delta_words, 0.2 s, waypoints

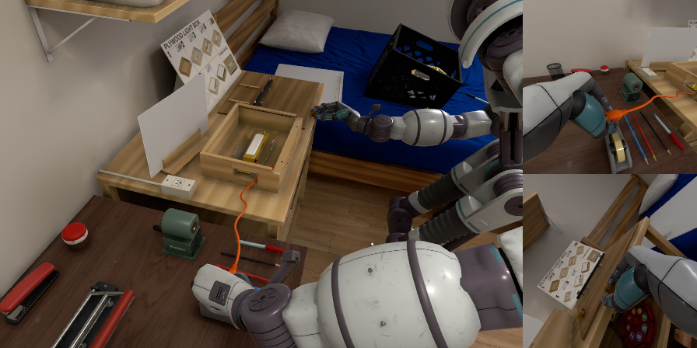R 254 757 1222, -99 5 -16, -16 3 99, 9, tips 22 37 153, 24 79 155, 9 54 85. L -44 671 407, 9 84 53, 96 6 -26, 10, tips 22 -35 153, 24 -75 155, 9 -56 78. Base. Camera 764, 3 66 75, 100 -4 0

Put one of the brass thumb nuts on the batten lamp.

R left 1 up 2 tipaway 0 close 9t500512497i501490498m500500496 L right 0 tipaway 0 close 10t502478493i503522492m500500501 B500500500
